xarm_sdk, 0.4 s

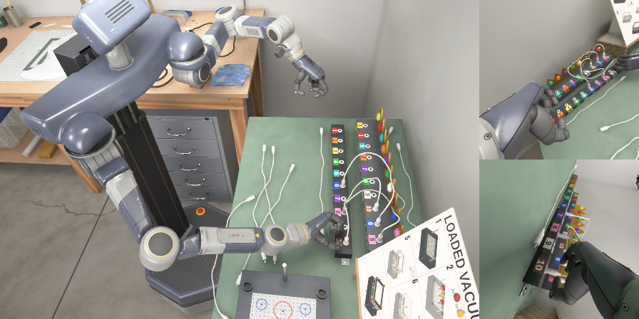R 697 27 59, 87 19 -46, -18 98 6, 17, tips 17 24 107, 17 70 108, 6 44 74, -10 40 64, -21 39 59. L 441 350 259, 4 -25 -97, -99 -17 0, 17, tips 17 -25 106, 17 -69 107, 6 -44 74, -10 -40 66, -22 -39 60. Base. Camera 792 -530 1032, -41 53 -74, 85 51 -11
right.set_servo_cartesian([697.3, 27.3, 58.9, 172.0, 62.6, -176.8])
right.set_gripper_position(154)
right.move_thumb(16.8, 24.4, 106.8)
right.move_index(16.9, 69.9, 107.6)
right.move_middle(5.8, 43.7, 74.3)
right.move_ring(-9.9, 40.5, 64.1)
right.move_little(-21.5, 39.5, 58.9)
left.set_servo_cartesian([440.7, 349.8, 259.3, -179.9, -14.9, -80.4])
left.set_gripper_position(148)
left.move_thumb(17.1, -24.7, 106.2)
left.move_index(17.0, -69.2, 107.4)
left.move_middle(6.4, -43.6, 74.1)
left.move_ring(-10.0, -40.1, 66.2)
left.move_little(-21.7, -38.7, 59.6)
base.move(0.0, 0.0, 0.0)

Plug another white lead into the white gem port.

right.set_servo_cartesian([657.7, 18.3, 87.3, 172.0, 62.6, -176.7])
right.set_gripper_position(149)
right.move_thumb(17.0, 24.9, 106.8)
right.move_index(16.5, 69.4, 107.6)
right.move_middle(5.7, 43.7, 74.4)
right.move_ring(-9.9, 40.5, 65.8)
right.move_little(-20.8, 39.5, 58.3)
left.set_servo_cartesian([440.8, 349.6, 259.2, -179.9, -14.9, -80.4])
left.set_gripper_position(149)
left.move_thumb(17.1, -24.6, 106.2)
left.move_index(16.8, -69.7, 107.2)
left.move_middle(5.7, -43.5, 74.5)
left.move_ring(-10.1, -40.1, 65.7)
left.move_little(-21.4, -38.6, 59.6)
base.move(0.0, 0.1, 0.0)
